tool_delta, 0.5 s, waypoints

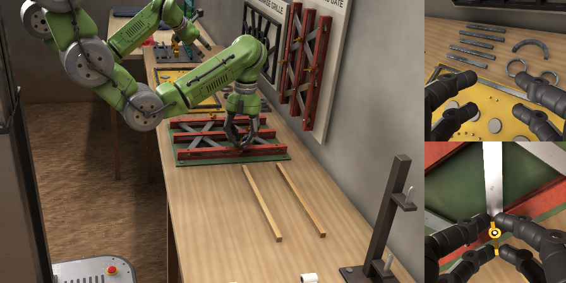R 105 541 1044, 0 100 0, 95 0 -31, 2, tips 19 -11 146, 18 7 146, -18 10 146, -18 -7 146. L -23 406 1513, 47 64 60, 56 31 -77, 36, tips 18 26 147, 18 -26 147, -18 -26 147, -18 26 146. Base. Camera 1447, 2 46 89, 100 -5 0

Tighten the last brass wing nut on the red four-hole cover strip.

R501500500500500443532t500488500i500522499m500513500r500479499 L500500500500500500501i500500500m500500500r500499500 B500500500
